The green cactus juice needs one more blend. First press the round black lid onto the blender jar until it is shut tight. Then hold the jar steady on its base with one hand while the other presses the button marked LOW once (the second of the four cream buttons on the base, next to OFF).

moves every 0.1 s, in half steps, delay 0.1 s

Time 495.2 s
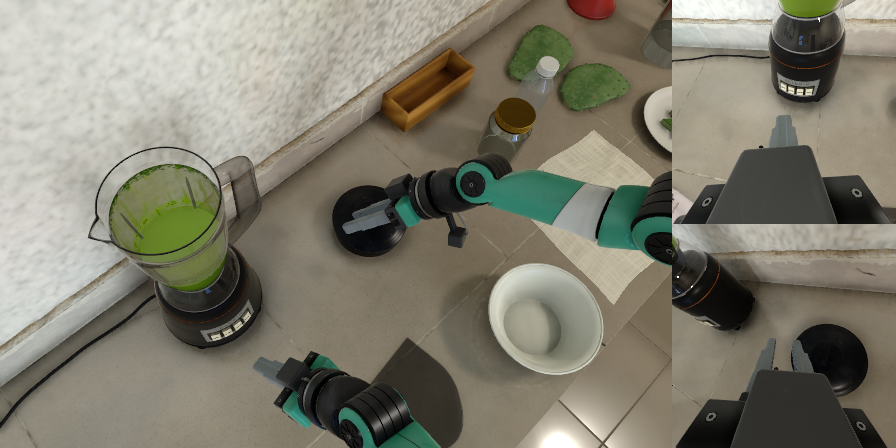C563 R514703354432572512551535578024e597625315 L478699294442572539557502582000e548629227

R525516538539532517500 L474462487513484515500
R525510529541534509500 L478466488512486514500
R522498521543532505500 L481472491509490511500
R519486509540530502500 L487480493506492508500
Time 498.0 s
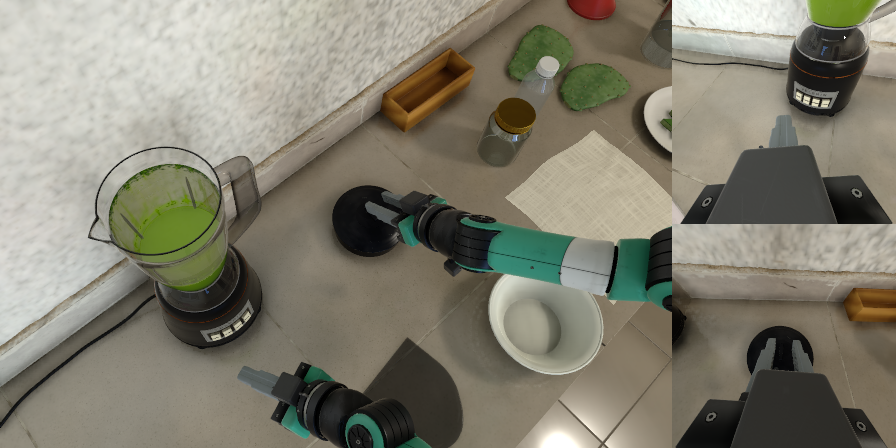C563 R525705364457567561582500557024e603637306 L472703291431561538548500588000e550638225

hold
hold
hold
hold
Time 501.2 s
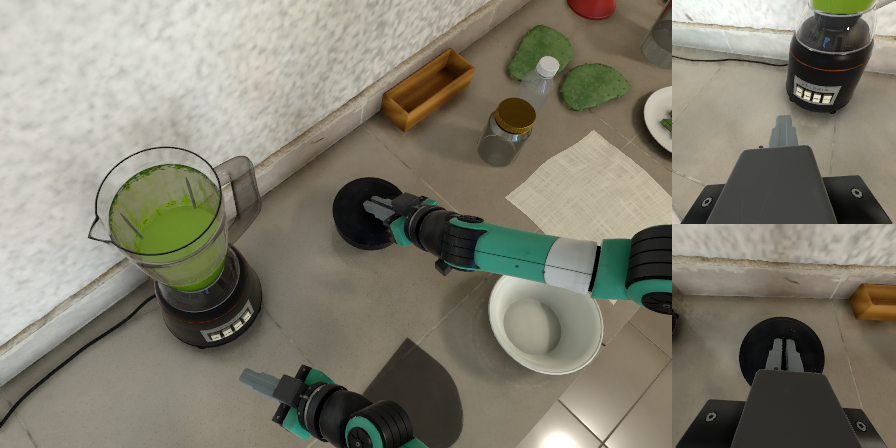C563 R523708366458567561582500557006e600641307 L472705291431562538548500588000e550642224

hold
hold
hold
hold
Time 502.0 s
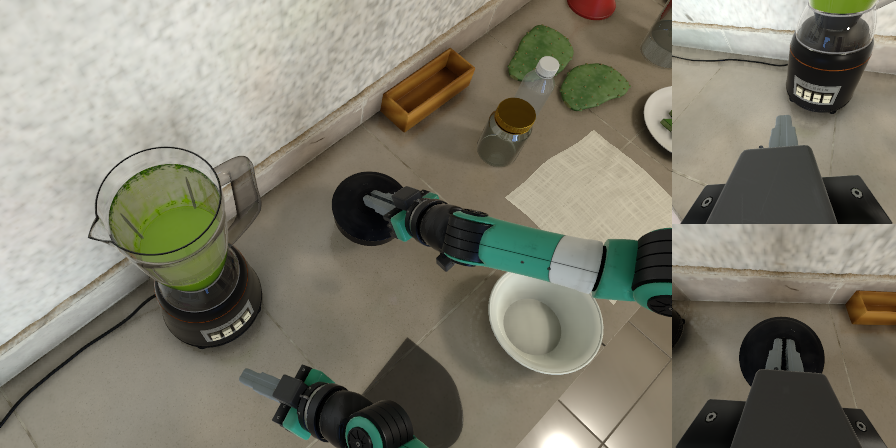C563 R522703366458567561582500557006e601641306 L473705291431562538548500588000e550642224

R450368497501498501500
R446356496
R448350494500496500500
R446348496
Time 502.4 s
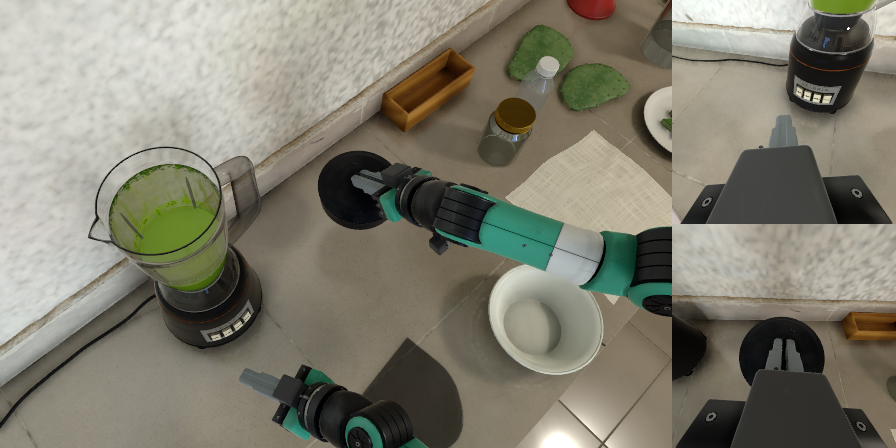C563 R515685366457567561582500558006e599641307 L472705291431562538548500588000e550642224

R449346499499496499500
R449346499
R448346500500496500500
R449346499500496500500
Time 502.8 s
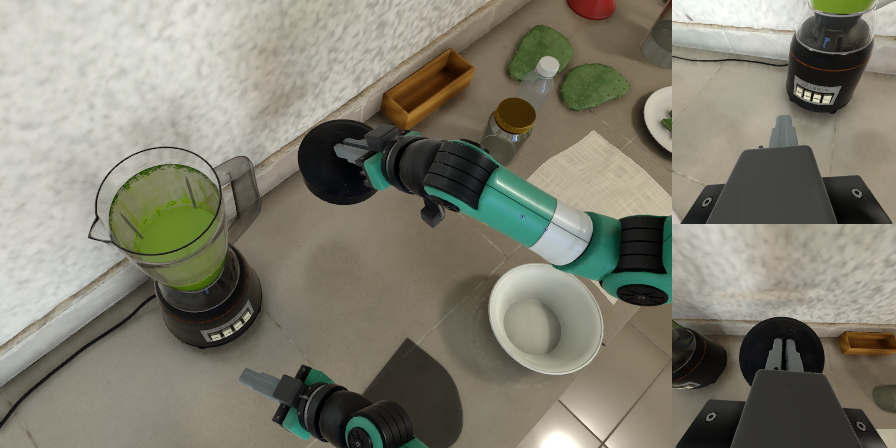C563 R508662365456567560580500559006e591638309 L472705291431561538548500588000e550642224

R446346496501494501500
R442348489501492501500
R436354478501490501500
R427362464500488500500
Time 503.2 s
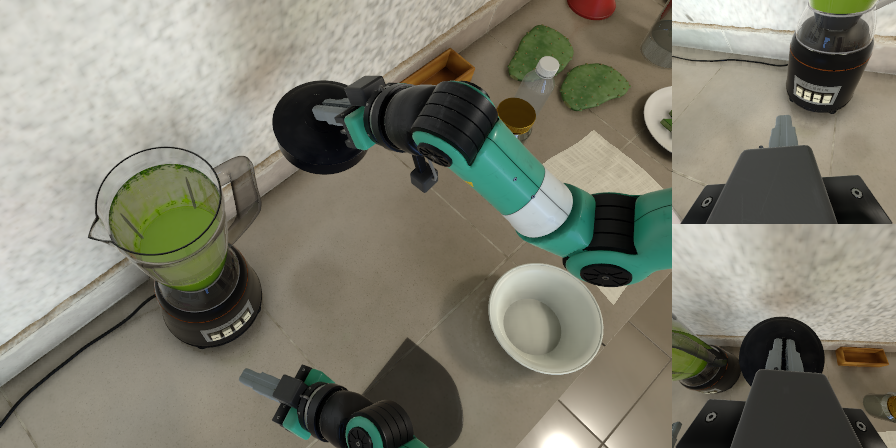C563 R500640364454567559579500562006e578631312 L472705291431561538548500588000e550642224

R417376448499488501500
R406392433499488501500
R395416419499488501500
R386438408500486500500
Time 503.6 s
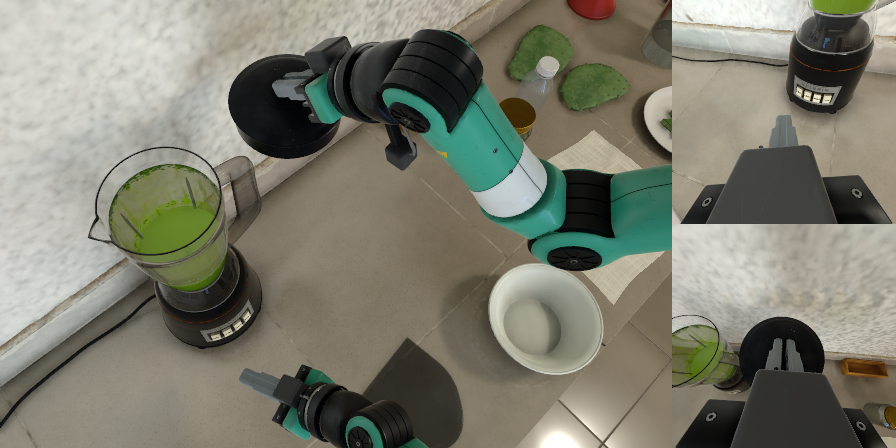C563 R488622357451567556575500566006e564620313 L472705291431561538548500588000e550642224

R380462403500486500500
R377480397500486500500
R380498394500484500500
R384512396500482500500
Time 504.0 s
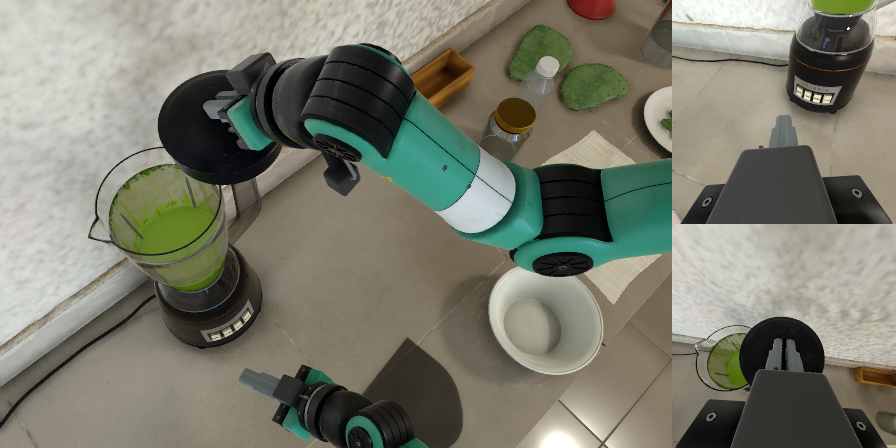C563 R470615343448567552571500571006e553608307 L472705291431561538547500588000e550642224

R403522408499482501500
R423524427500484503500
R452520452
hold
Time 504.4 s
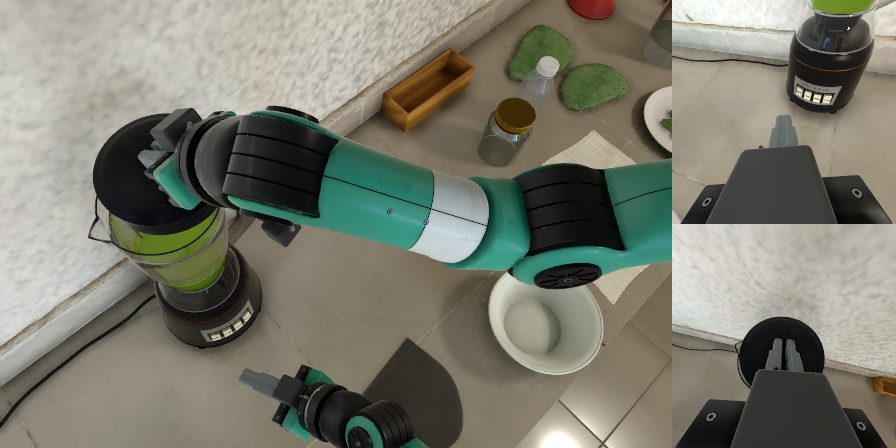C563 R456618330444567548565499576006e547597300 L472705291431561538548500588000e550642224

hold
hold
hold
hold
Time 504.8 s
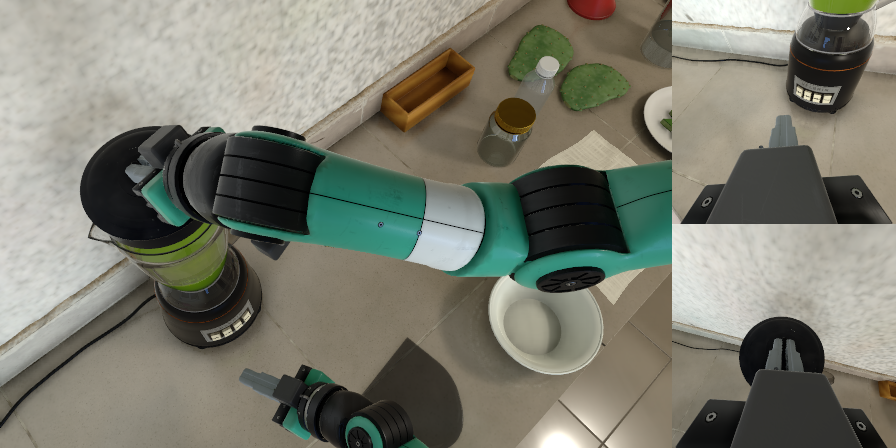C563 R454619328442567547563500577006e547596299 L472705291431561538548500588000e550642224

R500506503
R500512503
R500518503
R499524501
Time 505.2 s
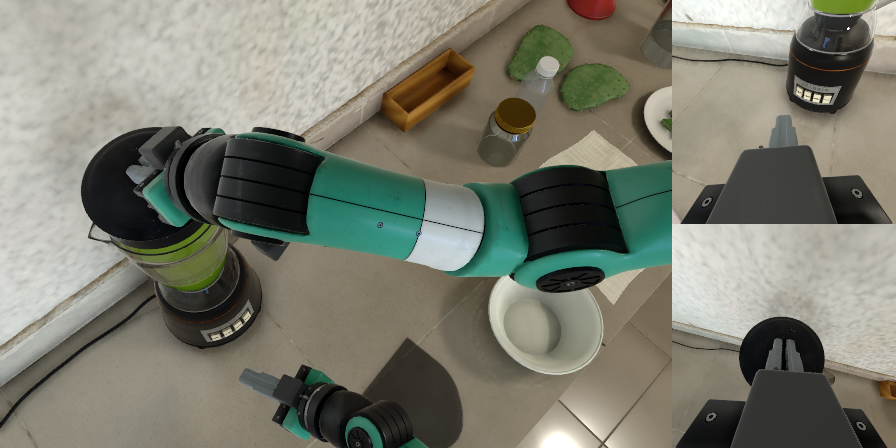C563 R454620328442567547563500577006e547596299 L472705291431562538548500588000e550642224

R499528501
R500532500
R500532500
R500532500
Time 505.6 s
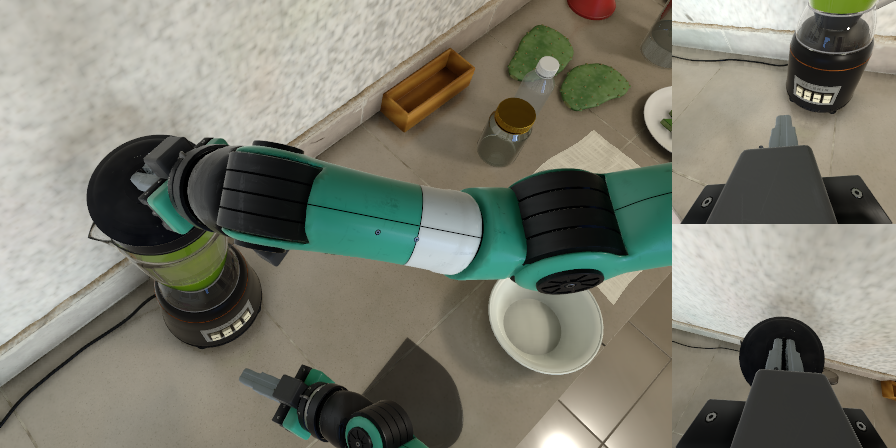C563 R454624328442567547563500577006e547598299 L472705291431562538548500588000e550642224

R500530500
R500526500
R500518500
R500512500
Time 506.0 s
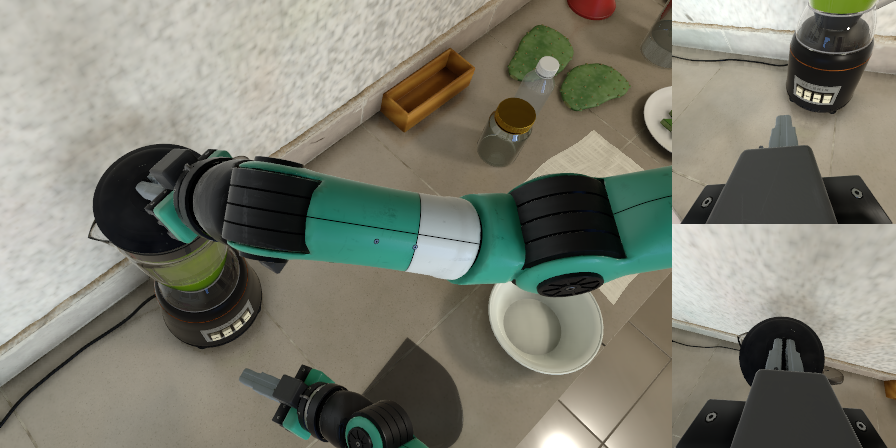C563 R454629328442567547563500577006e548599299 L473705291431562538548500588000e550642224

R500510500
R500508500
R500506500
R500502500
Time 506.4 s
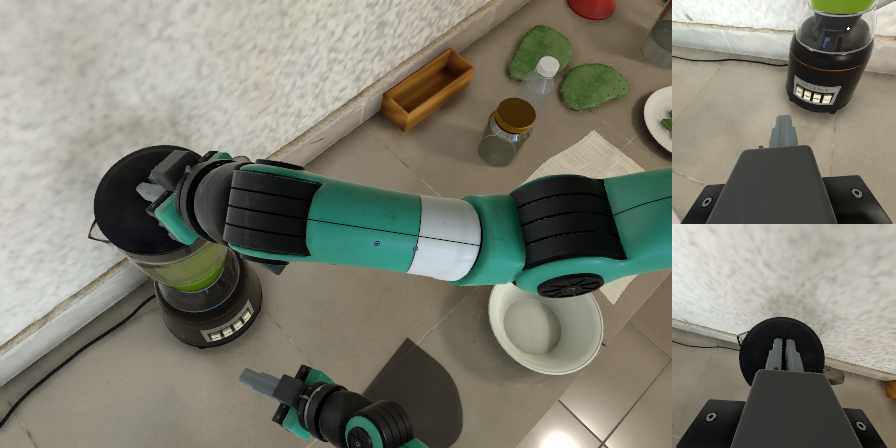C563 R454629328442566547563500577006e548600299 L472705291431562538548500588000e550642224

hold
hold
hold
R500500500
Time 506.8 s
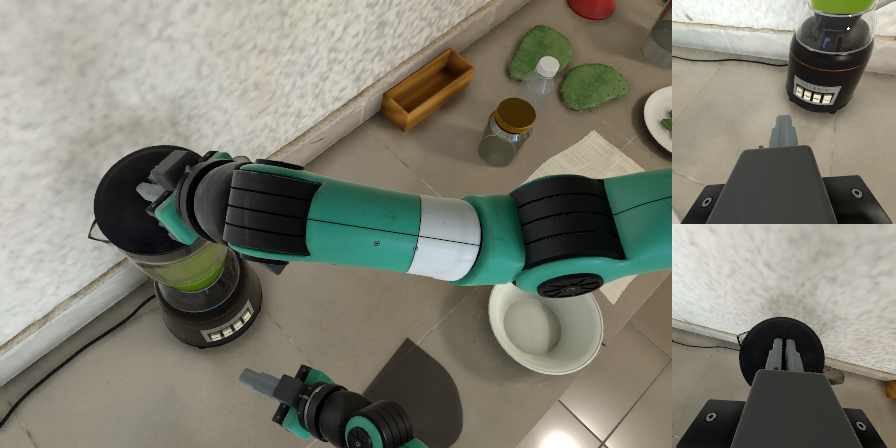C563 R454629328442566547563500577006e548600299 L472705291431561538548500588000e550642224

hold
hold
hold
R500500500500500500516
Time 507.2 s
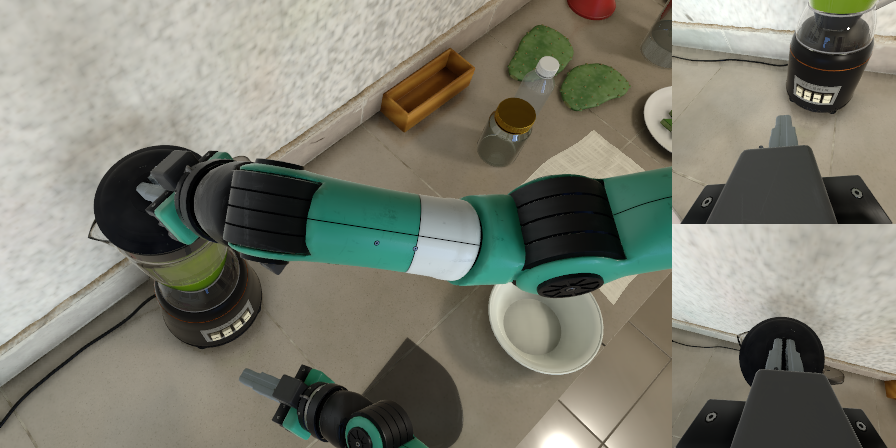C563 R454629328442567547563500577006e548600299 L472705291431562538548500588000e550642224

hold
hold
hold
hold
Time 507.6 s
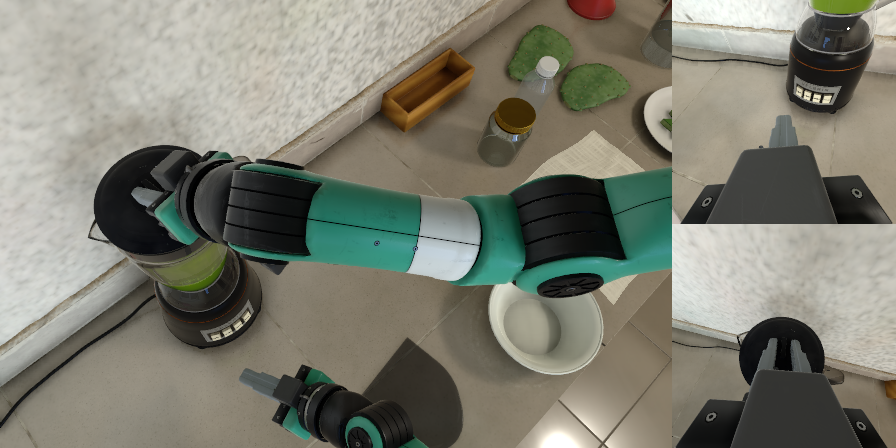C563 R454629328442566547563500577022e548600299 L472705291431562538548500588000e550642224

hold
hold
R501494501504500504500
R503486503507500510500
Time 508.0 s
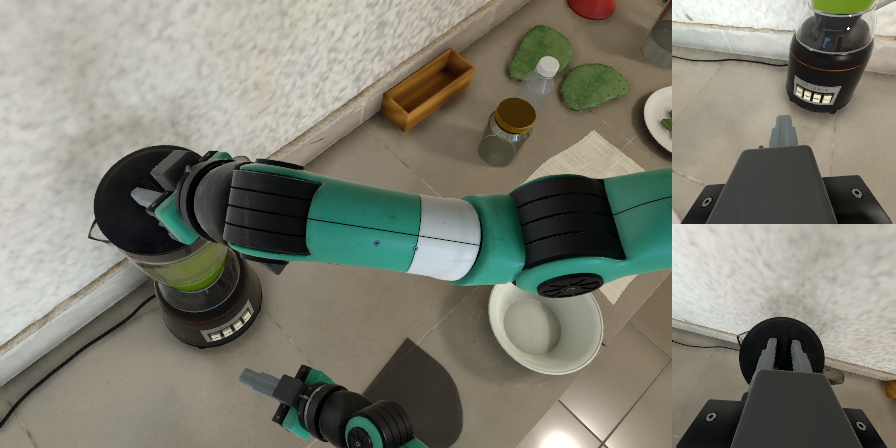C563 R454629328442567547563500577022e548600299 L472705291431562538548500588000e550642224

R509480505515502519500
R514478511521502528510
R523480514525502538500
R533482515528502543520
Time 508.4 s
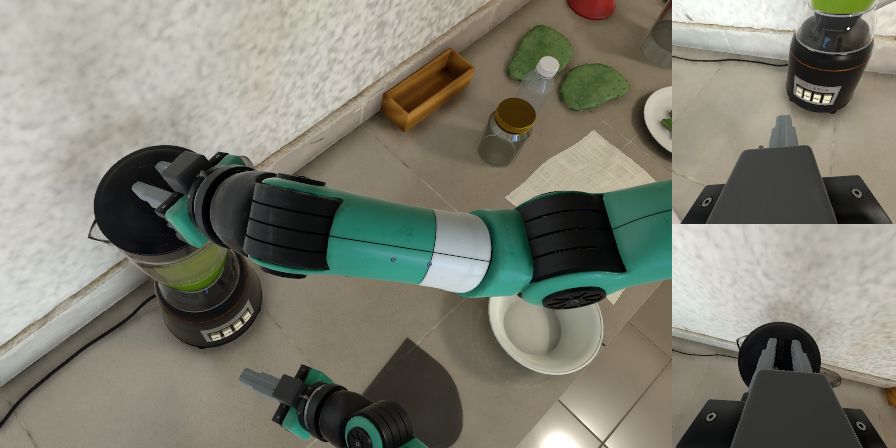C563 R455626329437557552564501577027e551605298 L472705291431562538548500588000e550642224

R544484514528502546500
R554484513530500547510
R563486512530498547500
R568488512527494547510
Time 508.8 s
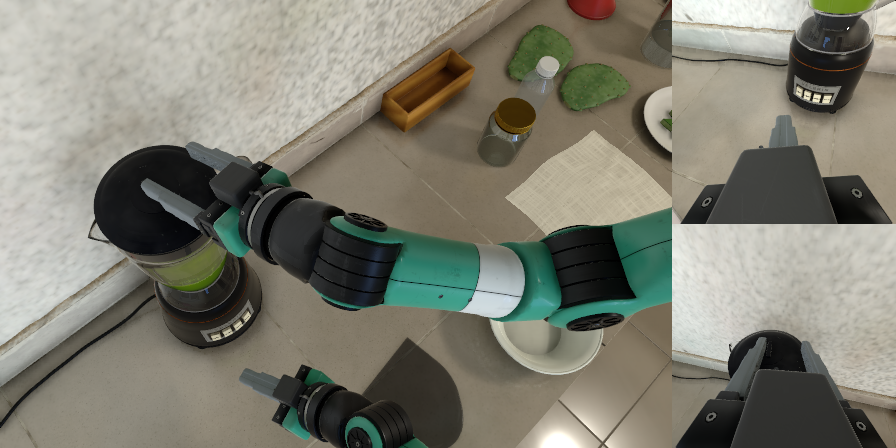C563 R461624331427534559564504577052e562619297 L472705291431562538548500588000e550642224

R571490515527490547500
R574492518525484546500
R573502519525478543500
R568514521524470539500
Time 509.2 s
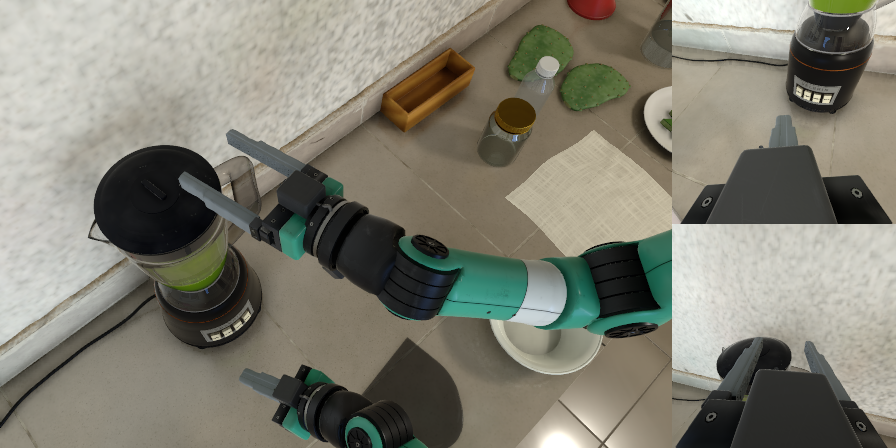C563 R471622333419508557558509581062e578632298 L472705291431562538548500588000e550642224

R559534522521462531500
R549554524518456522500
R535566522513456512500
R527562520509460505500
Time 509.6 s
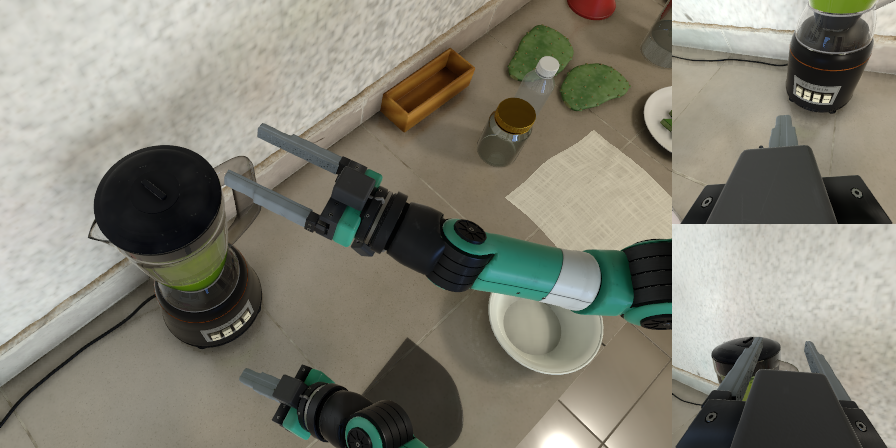C563 R480626337410489542541508591062e594640302 L473705291431562538548500588000e550642224

R517560517506466500500
R513556515504468496500
R510562515504464490500
R510568515504460484500
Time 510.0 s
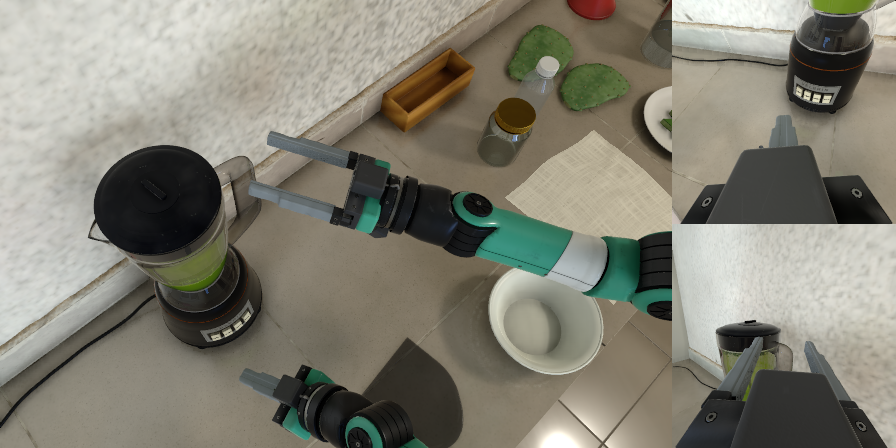C563 R482635340404487524524505597062e600641305 L473705291431562538548500588000e550642224

R509572514502458477500
R507570510503460470500
R503560506502466469500
R502548504503476470500
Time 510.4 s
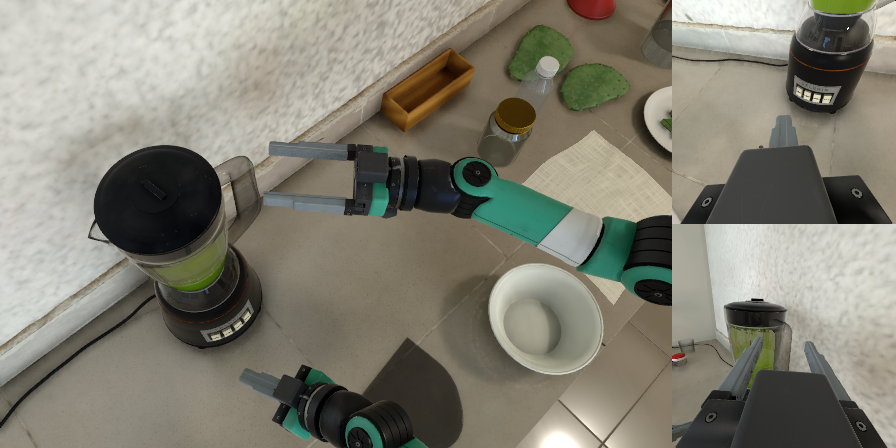C563 R484645341400497504504501600062e599640310 L473705291431562538548500588000e550642224

R500532506501486479500
R500518503
hold
hold
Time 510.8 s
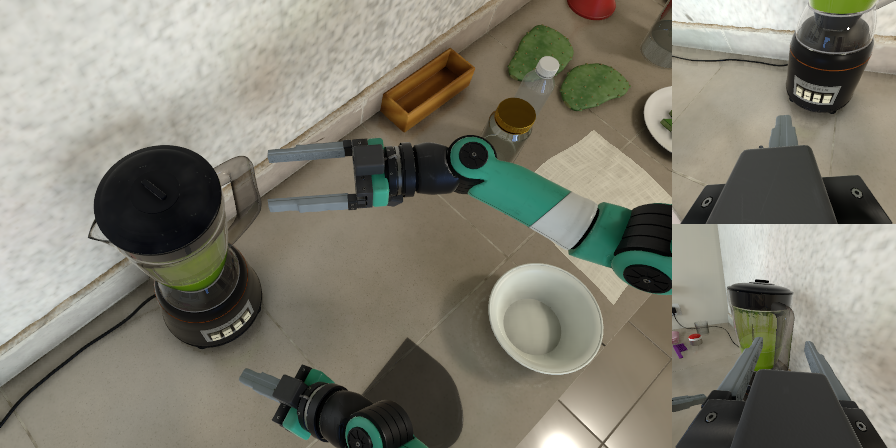C563 R484650342400508496496500600062e597639313 L472705291431562538548500588000e550642224

hold
hold
R487500499 L493512516
R473502499 L484524532
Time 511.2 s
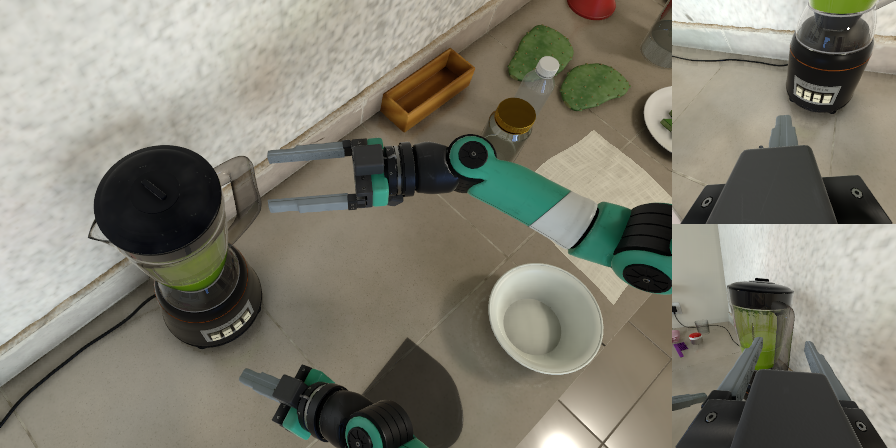C563 R484650342400509495495500600062e597639313 L472705291431562538548500588000e550642224

R455504498 L473542554
R443504499501500499482 L465550569
R442504497 L465546569
R446504499 L469534562
